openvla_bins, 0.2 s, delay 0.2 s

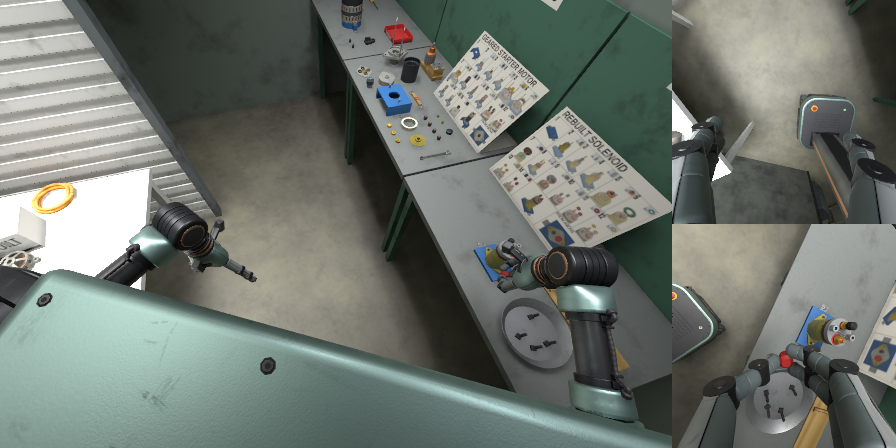R 426 126 693, 7 23 97, 69 -71 12, 6, tips 0 -13 145, 12 10 147, -12 11 147. L -288 122 716, 0 50 86, 97 21 -12, 126, tips 0 75 145, 12 -74 147, -12 -74 147. Base. Camera 1660, 0 -50 -86

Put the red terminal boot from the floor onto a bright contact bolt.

127 129 126 128 128 128 0 128 128 128 128 128 128 128 128 128 127 129 127 128 128 128 255 128 128 128 128 128 128 128 128 128 137 125 128
